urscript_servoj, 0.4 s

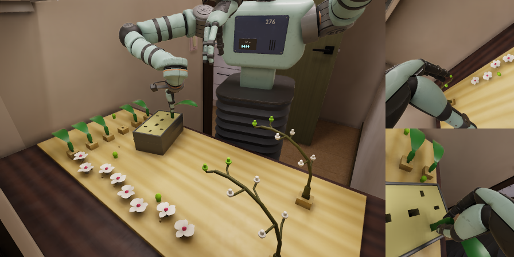R joints 65 64 -77 120 144 -134 -98, 303 -269 131, 1 3 -100, -79 -62 -2, 1, tips 14 30 104, 14 50 105, 6 38 53. L joints 112 34 -78 99 108 -103 122, 466 -41 378, 0 0 -100, -100 0 0, 81, tips 13 10 103, 18 -89 104, 3 -89 105. Torso joints 320. Base. Camera 966 129 474, -79 -37 -49, -41 91 -3
servoj([1.1288, 1.1134, -1.3519, 2.0904, 2.5144, -2.3335, -1.7070]) # right
rq_move(250) # right
set_thumb([0.014, 0.030, 0.104]) # right
set_index([0.014, 0.050, 0.105]) # right
set_middle([0.006, 0.038, 0.053]) # right
servoj([1.9623, 0.6004, -1.3630, 1.7196, 1.8824, -1.8052, 2.1266]) # left
rq_move(0) # left
set_thumb([0.013, 0.010, 0.103]) # left
set_index([0.018, -0.089, 0.104]) # left
set_middle([0.003, -0.089, 0.105]) # left
set_torso([0.320])
set_base([0.000, 0.000, 0.0000])

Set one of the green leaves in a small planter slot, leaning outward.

servoj([1.1135, 1.1054, -1.3496, 2.0810, 2.4969, -2.3304, -1.7124]) # right
rq_move(255) # right
set_thumb([0.015, 0.040, 0.101]) # right
set_index([0.015, 0.040, 0.102]) # right
servoj([1.9621, 0.5996, -1.3629, 1.7179, 1.8824, -1.8052, 2.1255]) # left
set_base([0.000, 0.000, 0.0001])
